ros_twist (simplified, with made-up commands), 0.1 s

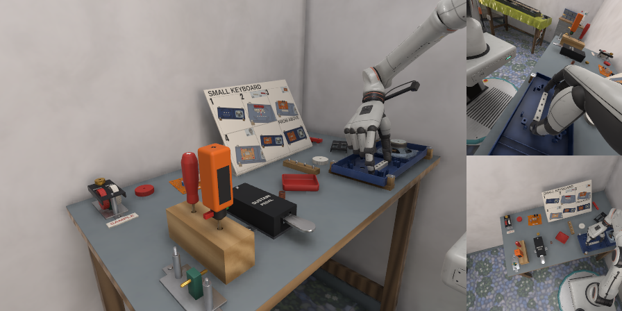R 455 -81 37, -29 -1 -96, -8 100 2, 67, tips 21 6 176, 22 126 178, 9 62 105, -14 57 94, -31 56 84. Camera 55 762 364, 77 -55 -33, -59 -80 -4

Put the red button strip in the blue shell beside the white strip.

twist: {linear: {x: 0.000, y: 0.000, z: 0.060}, angular: {x: 0.00, y: 0.00, z: 0.00}}
gripper: {position: 0.067}
thumb: {thumb_x: 0.000, thumb_y: 0.000, thumb_z: 0.000}
index: {index_x: 0.000, index_y: 0.000, index_z: 0.000}
middle: {middle_x: 0.000, middle_y: 0.000, middle_z: 0.000}
ring: {ring_x: 0.000, ring_y: 0.000, ring_z: 0.000}
little: {little_x: 0.000, little_y: 0.000, little_z: 0.000}
